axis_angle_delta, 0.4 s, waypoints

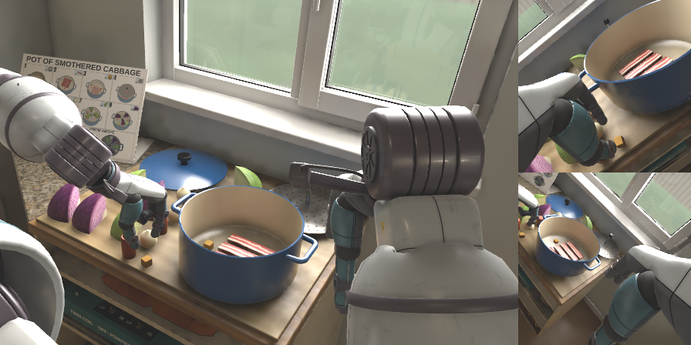R 450 -453 295, 1 0 -100, 92 39 1, 119, tips 21 -14 152, 30 130 154, 6 130 154. L 538 -22 93, 0 0 -100, -99 12 0, 17, tips 21 -32 153, 23 -84 155, 9 -54 92. Base. Camera -23 -551 672, 79 39 -48, 48 -87 9

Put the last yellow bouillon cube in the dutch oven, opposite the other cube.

right position: 0.0 0.0 0.0; thumb: 0.0 0.0 0.0; index: 0.0 0.0 0.0; middle: 0.0 0.0 0.0
left position: 0.1 0.1 -5.9; rotation: -0.43 -0.88 0.20 0.1; gripper: 1.7; thumb: 0.0 0.0 0.0; index: 0.0 0.0 0.0; middle: 0.0 0.0 0.0
base: 0.0 0.0 0.0
